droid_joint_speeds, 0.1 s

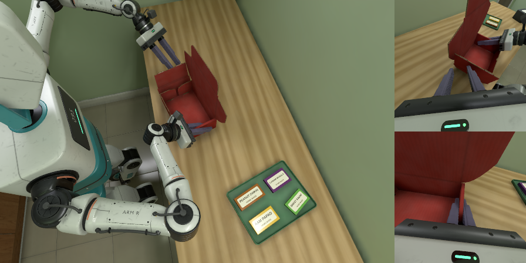R joints 86 36 -105 123 -158 82 100, 545 -117 892, 81 0 -58, -1 -100 0, 9. L joints 121 58 -125 99 -42 43 -31, 539 173 991, 29 -66 -69, -79 -58 22, 42. Torso joints 313. Base. Camera 353 -449 1685, 17 39 -91, 89 -46 -3

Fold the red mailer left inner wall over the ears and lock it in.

[0.00, 0.00, 0.00, 0.00, 0.00, 0.00, 0.00, 1.00, 0.02, -0.13, 0.03, 0.29, -0.49, -0.43, 1.31, 0.61, 0.001, 0.000, 0.000, 0.00]
